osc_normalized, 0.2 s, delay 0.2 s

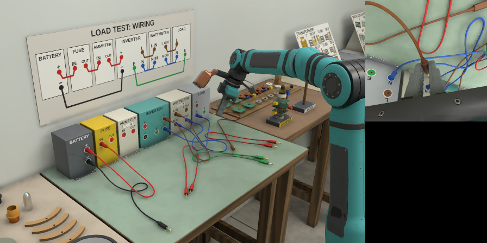R 629 -399 107, 31 18 -93, -50 87 1, 11. Camera 106 1005 742, 40 -82 -42, -90 -44 0

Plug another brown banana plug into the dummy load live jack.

[0.157, -0.080, -0.005, 0.002, -0.037, -0.413, 1.00]
